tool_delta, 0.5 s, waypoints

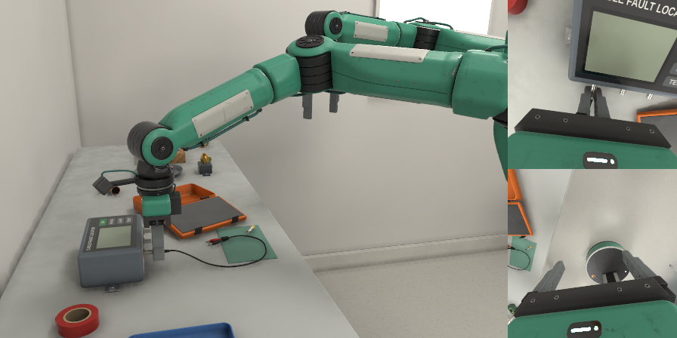R 171 205 1211, 0 100 0, 65 0 76, 110. L -180 403 812, -1 100 0, -23 0 97, 8. Camera 441, 0 28 96, 100 0 0

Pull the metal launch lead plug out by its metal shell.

R500500500500500500500 L475500496500500500492
